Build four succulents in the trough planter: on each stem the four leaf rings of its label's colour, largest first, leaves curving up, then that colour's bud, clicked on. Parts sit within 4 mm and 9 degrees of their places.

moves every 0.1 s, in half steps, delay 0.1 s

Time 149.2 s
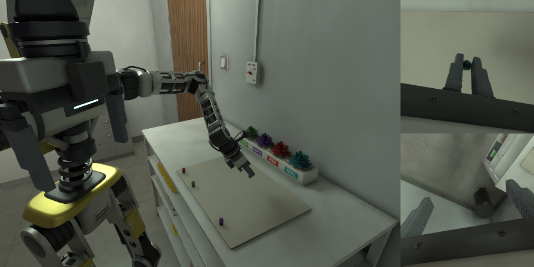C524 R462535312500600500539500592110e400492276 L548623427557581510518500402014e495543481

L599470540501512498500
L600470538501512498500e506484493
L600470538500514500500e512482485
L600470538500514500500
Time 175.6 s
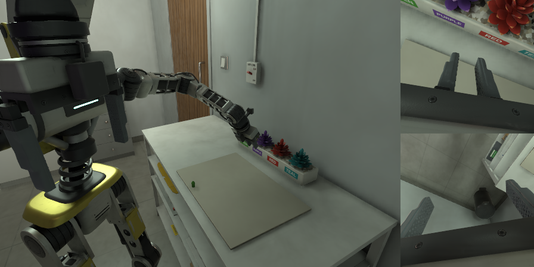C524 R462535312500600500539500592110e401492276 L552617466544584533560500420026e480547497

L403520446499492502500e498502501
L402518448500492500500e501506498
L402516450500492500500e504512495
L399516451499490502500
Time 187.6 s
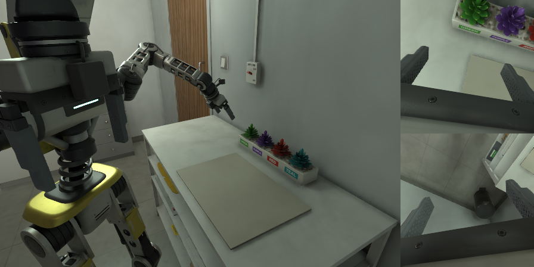C524 R462535312500600500539500592110e401492276 L529590505548584526549500413110e441515511

hold
hold
hold
hold
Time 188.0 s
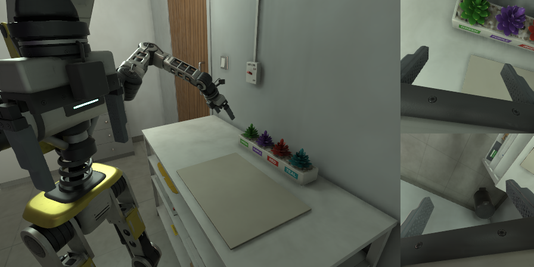C524 R462535312500600500539500592110e400492276 L529590505548584526549500413110e441515511

hold
hold
hold
hold
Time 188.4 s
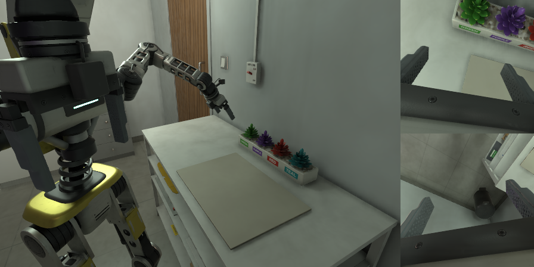C524 R462535312500600500539500592110e400492276 L529590505548584526549500413110e441515511

done
